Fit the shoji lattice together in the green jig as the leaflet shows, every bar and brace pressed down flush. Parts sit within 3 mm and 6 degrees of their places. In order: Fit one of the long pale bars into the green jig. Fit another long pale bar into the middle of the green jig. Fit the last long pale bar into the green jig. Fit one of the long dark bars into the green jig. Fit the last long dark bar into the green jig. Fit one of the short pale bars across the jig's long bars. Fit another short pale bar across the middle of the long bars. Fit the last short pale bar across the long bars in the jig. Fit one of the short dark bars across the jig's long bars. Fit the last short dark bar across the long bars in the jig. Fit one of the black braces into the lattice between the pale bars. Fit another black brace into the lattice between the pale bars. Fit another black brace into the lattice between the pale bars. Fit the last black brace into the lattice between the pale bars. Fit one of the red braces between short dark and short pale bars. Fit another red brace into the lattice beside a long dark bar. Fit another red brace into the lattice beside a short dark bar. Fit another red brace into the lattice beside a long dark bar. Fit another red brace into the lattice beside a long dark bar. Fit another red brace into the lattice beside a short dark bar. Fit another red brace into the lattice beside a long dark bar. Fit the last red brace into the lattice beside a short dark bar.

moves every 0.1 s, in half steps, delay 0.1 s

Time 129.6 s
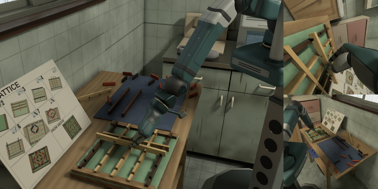C527 R496641452446583517467498406000t516538624i516556625m506542563e580531505

R499500502
R499504502
R500508500
R500510500
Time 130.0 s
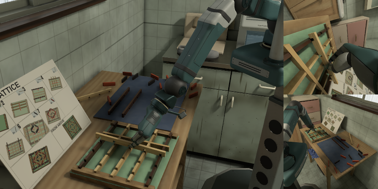C527 R495642452446582517467498406000t516538624i516556625m506542563e579532505

R502508501
R502504501
hold
R500500500
